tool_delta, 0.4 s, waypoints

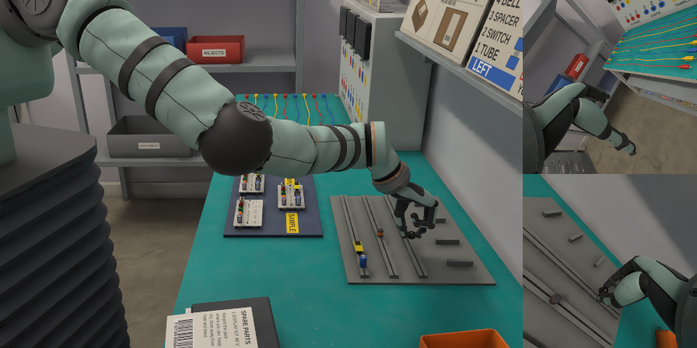R 269 459 727, 0 100 0, 100 0 -4, 5, tips 12 26 105, 13 50 105, 6 36 61. L -355 255 1280, 0 100 0, -39 0 -92, 81, tips 13 10 103, 18 -89 104, 3 -89 105. Base. Camera 511, -1 42 91, 100 2 0

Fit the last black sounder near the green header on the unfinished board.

R566356484500500500497t500502500i500498499m500500500 L500500500500500500500
